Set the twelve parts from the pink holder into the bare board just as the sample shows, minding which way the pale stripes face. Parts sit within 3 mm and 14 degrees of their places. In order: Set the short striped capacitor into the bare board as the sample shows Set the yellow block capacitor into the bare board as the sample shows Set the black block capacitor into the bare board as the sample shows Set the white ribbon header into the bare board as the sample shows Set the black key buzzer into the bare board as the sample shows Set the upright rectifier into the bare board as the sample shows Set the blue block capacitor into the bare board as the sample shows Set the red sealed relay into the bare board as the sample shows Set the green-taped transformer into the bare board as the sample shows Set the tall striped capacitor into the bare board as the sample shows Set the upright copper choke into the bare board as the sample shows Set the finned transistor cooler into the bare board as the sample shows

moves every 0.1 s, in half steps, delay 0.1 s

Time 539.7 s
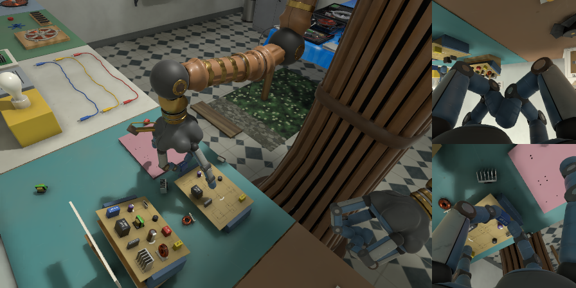C545 R488641369505600504564493577023t500480678i616500677m500522678r385500677e558580431 L575630304424563483559554440000t500504598i506496610m500487627r491504621e715552350

R497504488500506500500t500503498i508500496m500495498r492500496e533504507 Li500504418m500505398r494494403
R505510491502506499500m501496498e538506509 Li504503417m500503400r499494403
R505512491502506499500i504500498r496500498e536508514 Li505504417m500502400r497494405
R501510491502506499500i503500498e525508520 Li503505417m500500398r495494403
R498508490500506500500m500496498r498500499e520508524 Li500504418m500500399r494494403
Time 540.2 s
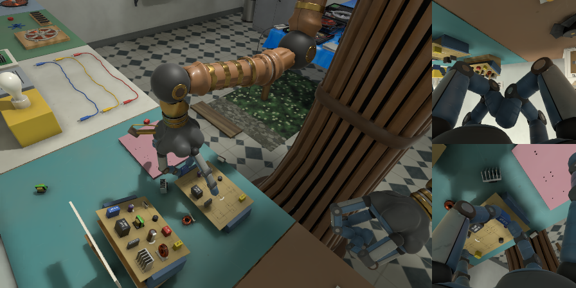C545 R489642366505600504568493573024t500480678i626500672m500523679r375500672e564578422 L575630304424563483559554440000t500504597i506496610m500487627r491504621e715552350

R500508489500506500500e521508526 Li504504417m500505399r499494403
R502508489502506499500e521510526 Li505504417m500502400r497494405
R502520489502506499500e524510523 Li503505417r495494403
R502532489502506499500e527508520 Li500504418m500500398r494494403
R498528490e525508525 Li504504417m500505398r499494403
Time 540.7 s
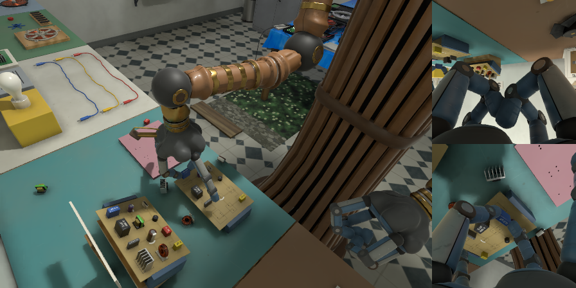C545 R490643363506600505572492569024t500480678i628500671m501523679r373500671e566577417 L575630304424563483559554440000t500504597i506495610m500487627r491504620e715552350

Rt500504498m499494497 Li505504417m500503400r497494405
Rt500503499m499495498 Li503505417m500502400r495494403
Li500504418m500500398r494494403
R497506499500502500500m500496498 Li504504417m500500399r499494403
R499508498501502502500r499500500e524516540 Li505504417m500505399r497494405
